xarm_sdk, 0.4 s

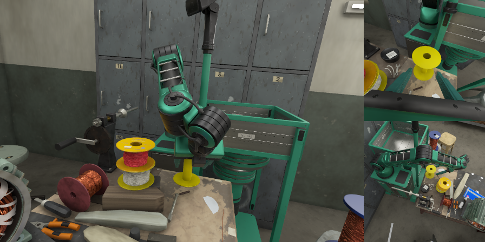R 105 455 100, 19 -70 -69, -96 -26 0, 82. Camera 46 1025 392, 17 -95 -25, -98 -20 8
arm.set_servo_cartesian([105.3, 455.0, 99.5, 179.8, -46.2, -74.6])
arm.set_gripper_position(546)

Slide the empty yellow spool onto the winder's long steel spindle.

arm.set_servo_cartesian([110.2, 433.4, 78.2, 179.9, -46.1, -74.8])
